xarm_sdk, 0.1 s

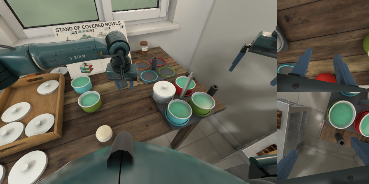R 369 -430 248, 0 0 -100, 70 71 0, 110. L 468 9 135, 16 -3 -99, 18 98 0, 45. Base. Camera 108 -9 491, 67 -7 -74, -11 -99 0
right.set_servo_cartesian([369.5, -430.0, 247.7, -179.8, 0.1, 135.2])
right.set_gripper_position(850)
left.set_servo_cartesian([468.1, 9.3, 134.6, -179.8, 9.4, 169.8])
left.set_gripper_position(349)
base.move(0.0, 0.0, 0.0)

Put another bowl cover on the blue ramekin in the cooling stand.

right.set_servo_cartesian([369.4, -429.9, 247.8, -179.8, 0.1, 135.2])
left.set_servo_cartesian([458.8, 69.5, 132.7, -180.2, 3.9, 175.8])
base.move(-0.2, 0.0, 0.0)
